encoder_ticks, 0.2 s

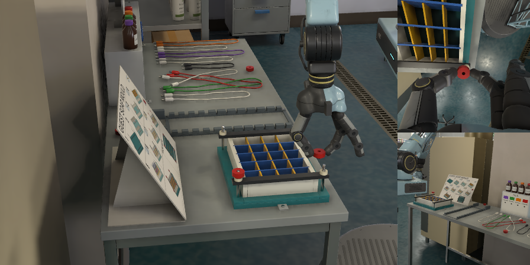R joints -21 44 41 116 -43 39 -103, 400 464 1021, -5 -1 -100, -98 -21 5, 25, tips 0 -26 175, 30 106 172, 0 23 178, -30 95 177. Torso joints 663. Base. Camera 570 1829 1736, 9 -89 -44, -100 -9 -2
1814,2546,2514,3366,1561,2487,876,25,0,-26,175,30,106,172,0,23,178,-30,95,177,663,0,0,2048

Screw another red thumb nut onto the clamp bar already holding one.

1801,2554,2522,3371,1540,2489,846,10,0,-13,170,30,108,170,0,2,170,-30,94,177,663,0,0,2048
